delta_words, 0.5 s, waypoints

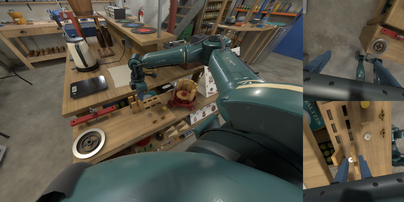R -66 412 427, 0 100 0, 47 0 -88, 26. L -533 149 98, 0 100 0, 82 0 58, 110. Base. Head -35 46. Camera 557, 0 72 69, 100 0 0

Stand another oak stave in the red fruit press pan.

R down 30 away 1 tipaway 0 L right 0 B500500500
